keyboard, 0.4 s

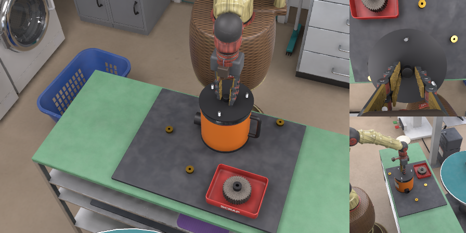R 94 1047 926, 0 100 0, -93 0 38, 32. Base. Camera 2124, -5 78 63, 100 7 0

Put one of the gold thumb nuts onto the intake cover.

> a12 r30 w1 z14
